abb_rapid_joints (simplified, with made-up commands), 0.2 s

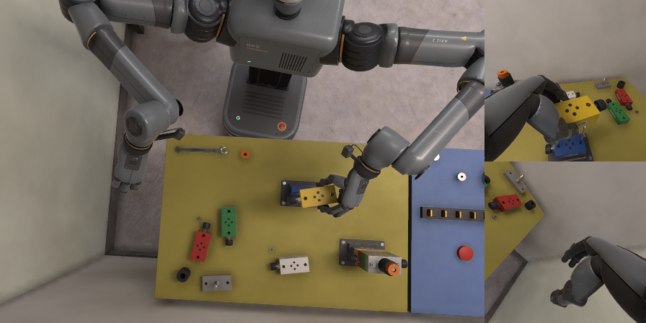R joints 99 100 -81 134 69 -85 46, 519 -323 273, 0 -46 -89, 100 2 -1, 60, tips 17 9 124, 27 85 125, 6 85 125, -16 85 121. L joints 115 115 -104 129 -86 44 -111, 488 200 242, 17 -54 -82, -95 -31 1, 42, tips 19 -17 124, 26 -77 125, 6 -76 124, -14 -43 56. Torso joints 546. Base. Camera 518 -18 1126, -9 -2 -100, -20 98 0
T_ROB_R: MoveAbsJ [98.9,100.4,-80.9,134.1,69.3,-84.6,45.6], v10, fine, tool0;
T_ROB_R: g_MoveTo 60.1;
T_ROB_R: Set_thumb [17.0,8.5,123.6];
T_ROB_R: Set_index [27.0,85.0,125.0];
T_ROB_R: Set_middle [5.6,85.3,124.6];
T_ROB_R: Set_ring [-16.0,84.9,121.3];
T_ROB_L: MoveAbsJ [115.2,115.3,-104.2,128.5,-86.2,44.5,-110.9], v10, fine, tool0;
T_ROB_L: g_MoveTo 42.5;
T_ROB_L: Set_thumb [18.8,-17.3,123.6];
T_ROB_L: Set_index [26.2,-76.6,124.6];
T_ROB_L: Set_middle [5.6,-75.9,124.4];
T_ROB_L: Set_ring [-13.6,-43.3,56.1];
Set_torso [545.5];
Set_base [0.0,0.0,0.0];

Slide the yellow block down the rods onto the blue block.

T_ROB_R: MoveAbsJ [99.0,100.6,-80.8,134.3,69.4,-84.7,45.6], v10, fine, tool0;
T_ROB_R: g_MoveTo 60.0;
T_ROB_R: Set_thumb [17.2,8.8,123.6];
T_ROB_R: Set_index [27.3,84.8,125.0];
T_ROB_R: Set_middle [5.6,85.0,125.1];
T_ROB_R: Set_ring [-15.9,85.1,121.3];
T_ROB_L: MoveAbsJ [113.3,115.8,-106.5,126.5,-78.2,39.7,-124.7], v50, fine, tool0;
T_ROB_L: g_MoveTo 27.6;
T_ROB_L: Set_thumb [22.8,-56.3,110.6];
T_ROB_L: Set_index [24.3,-55.7,119.6];
T_ROB_L: Set_middle [5.6,-56.7,117.8];
T_ROB_L: Set_ring [-13.5,-43.4,56.1];
